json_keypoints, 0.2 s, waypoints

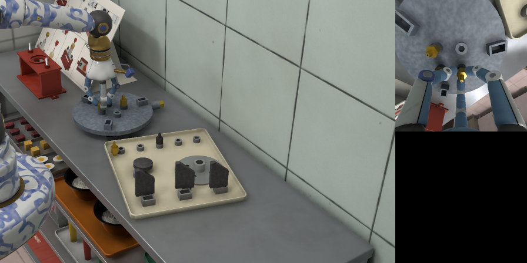R 537 202 73, 1 0 -100, -100 3 -1, 20, tips 0 -17 146, 14 9 146, -18 10 147. Base. Camera -468 -1195 1040, 60 60 -53, 72 -69 4
{"arm": {"points": [535.9, 201.5, 193.2, 556.7, 201.1, 73.3, 516.6, 202.1, 73.1], "thumb": [0.0, -17.3, 146.2], "index": [14.1, 8.9, 146.0], "middle": [-17.7, 9.7, 146.9]}, "base": [0.0, 0.0, 0.000]}

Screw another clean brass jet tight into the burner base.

{"arm": {"points": [536.0, 200.5, 196.9, 559.1, 207.9, 77.1, 514.3, 193.7, 76.8], "thumb": [0.0, -21.2, 146.2], "index": [18.6, 10.7, 146.3], "middle": [-18.9, 10.2, 146.1]}, "base": [-0.1, 0.1, 0.001]}
